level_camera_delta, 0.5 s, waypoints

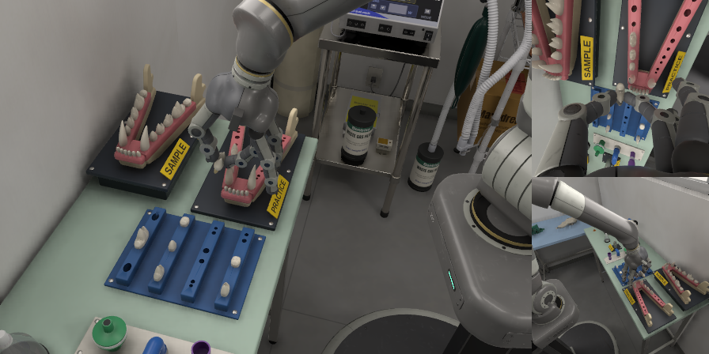R -45 615 686, -25 97 7, 95 26 -15, 7, tips 0 -17 176, 30 94 176, 0 14 178, -30 98 175. Base. Camera 746, 3 70 72, 100 -5 0

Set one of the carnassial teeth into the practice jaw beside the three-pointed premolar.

R518513617497492472493t500509497i500500500m500486495r500500500 B500500500
